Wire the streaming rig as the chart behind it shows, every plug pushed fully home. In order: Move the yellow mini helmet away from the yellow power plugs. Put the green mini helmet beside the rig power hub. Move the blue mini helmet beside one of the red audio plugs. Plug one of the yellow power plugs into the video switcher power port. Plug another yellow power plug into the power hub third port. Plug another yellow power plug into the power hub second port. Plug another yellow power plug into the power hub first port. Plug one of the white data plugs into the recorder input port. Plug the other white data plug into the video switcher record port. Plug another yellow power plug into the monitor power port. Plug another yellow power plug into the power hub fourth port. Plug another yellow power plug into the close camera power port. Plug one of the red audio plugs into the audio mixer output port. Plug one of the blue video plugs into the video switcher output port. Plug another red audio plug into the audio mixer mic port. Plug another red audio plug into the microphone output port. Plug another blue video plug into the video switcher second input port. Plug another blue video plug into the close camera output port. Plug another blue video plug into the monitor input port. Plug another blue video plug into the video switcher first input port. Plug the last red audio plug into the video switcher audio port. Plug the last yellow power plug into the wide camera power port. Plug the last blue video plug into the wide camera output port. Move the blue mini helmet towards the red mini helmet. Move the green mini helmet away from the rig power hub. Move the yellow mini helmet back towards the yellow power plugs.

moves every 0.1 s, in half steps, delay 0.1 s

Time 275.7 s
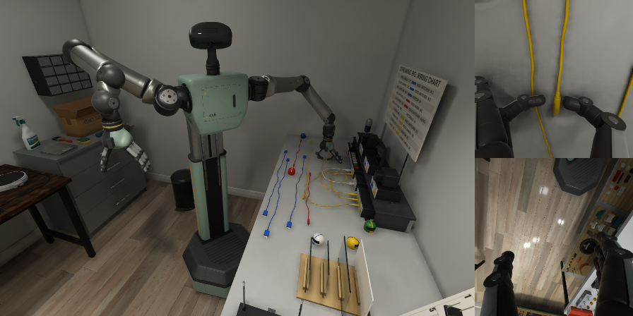C528 R398600426500600500599500510126t500425645i523574647m500574647r477574647e353509482 L650692599504600498411505544024t500522629i523399631m500480631r477398629e596562608

L496508501
hold
L496508501t500505505
hold
L497508500499500498500t500505504i500498498m500501500
L497508500t500499502m500504500
Lt500497501m500505500
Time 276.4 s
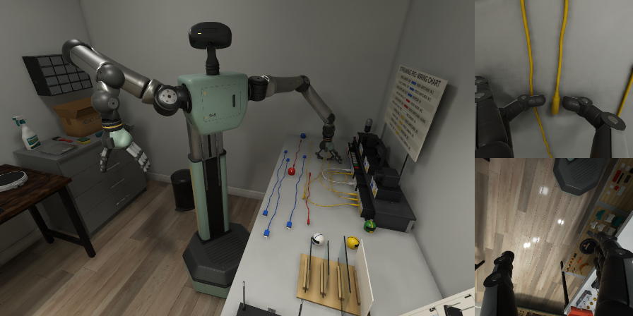C528 R398600426500600500599500510126t500425645i523574647m500574647r477574647e353509482 L650692600505600498410505544023t500521628i523400631m500481631r477398629e596562608

Lm500505500
Lt500497501m500505500
Lm500505500
hold
Lt500497502m500504501
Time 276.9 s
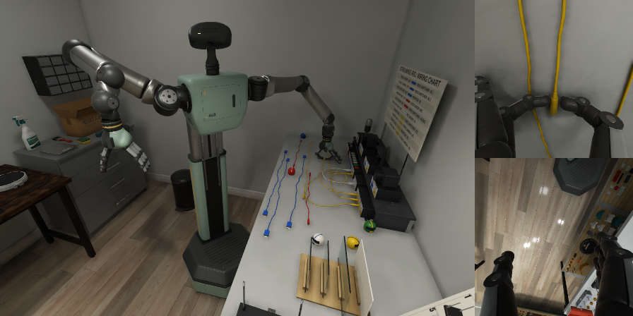C528 R398600426500600500599500510126t500425645i523574647m500574647r477574647e353509482 L649692600505600498410505544012t500518627i523400631m500488630r477398629e596562608

Lm500504501
Lt500497502m500504501
Lt500501501m500502499
Lt500492496i500500499m500515490r500503503
Lt500484490i500503502m500525479r500505504
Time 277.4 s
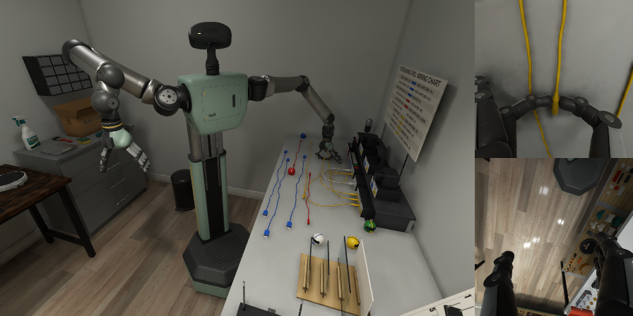C528 R398600426500600500599500510126t500425645i523574647m500574647r477574647e353509482 L650692600505600498410505544007t500516627i523400632m500491630r477398629e596562609

Lt500480487i500505504m500529474r500506505
Li500506504m500528476r500506505
L499498498t500480488i500506505m500529476r500506505
L497490500i500506505r500507505e501490502
L497480502i500505504m500530474r500507505e499484506
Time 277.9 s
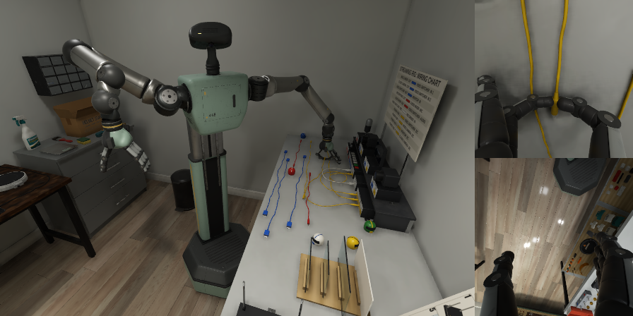C528 R398600426500600500599500510126t500425645i523574647m500574647r477574647e353509482 L650692599506600497410506544003t500513627i523406637m500493629r477405636e595562609

L498472501m500530473r500507504
L497464500i500502501r500507504
L497458500r500507504
L497470500r500507504
Li500503502r500506503
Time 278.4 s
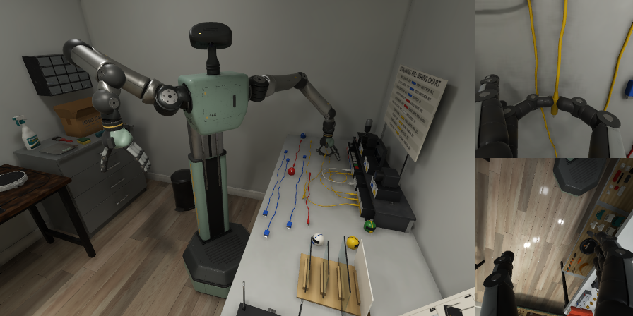C528 R398600426500600500599500510126t500425645i523574647m500574647r477574647e353509482 L650684599505600498411506544003t500513627i523412640m500493629r477416642e593558613

hold
L498498501
Lr500502501
L498478497
L497450490500504500500
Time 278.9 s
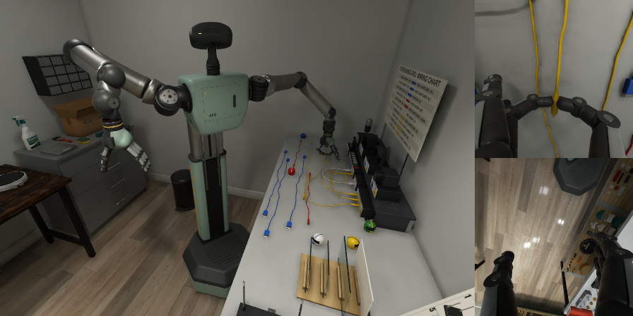C528 R399600426500600500599500510126t500425645i523574647m500574647r477574647e353509482 L650683599505600498411505544003t500513627i523414642m500493629r477421645e592557613

L497430485497518500500
L496422484497532500500
L496420484496540495500e469472529
L497422485494544492500e463476534
L497424485493544490500
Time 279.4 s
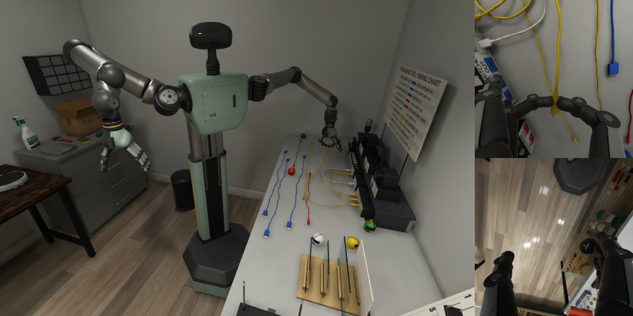C528 R399600426500600500599500510126t500425645i523574647m500574647r477574647e353509482 L649663595507600494425509565003t500513627i523415642m500493629r477422645e585551621

L498424484491544487500
L497426482489544485500
L496428478489542485500
L498432470489542485500
L498440460491542484500
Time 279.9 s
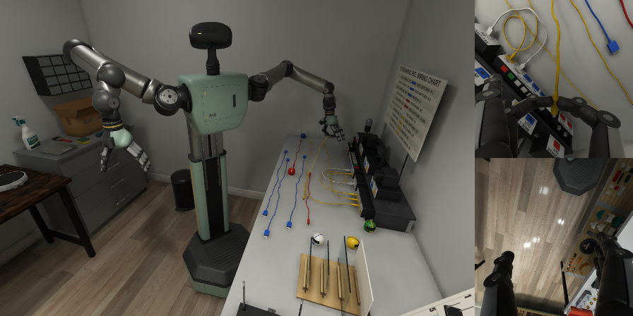C528 R398600426500600500599500510126t500425645i523574647m500574647r477574647e353509482 L649643590516597481460524588003t500513627i523415642m500493629r477422645e574542629

L499452447491544484500
L498466435492544486500
L500484424495542486500e509508496
L501498416498542487500
L504512413500540490500
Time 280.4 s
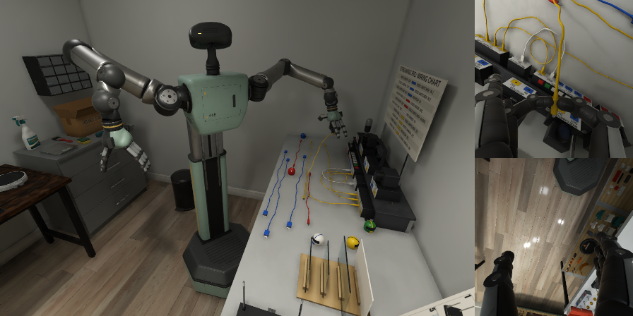C528 R398600426500600500599500510126t500425645i523574647m500574647r477574647e353509482 L649633572519593468503532595003t500513627i523415642m500493629r477422645e571540630

L508524408503536493500
L514538406506530498500
L518548408511524505500
L522554418519516513500
L523556422526510519500
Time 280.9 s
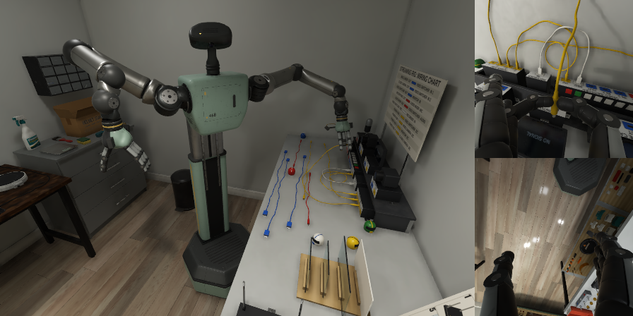C528 R398600426500600500599500510126t500425645i523574647m500574647r477574647e353509482 L652643547510595469531526591003t500513627i523415642m500493629r477422645e588546617

L525560425526506519500
L529566430521506515500
L529562447514504509500
L531556468e525542411
L530544483502500499500
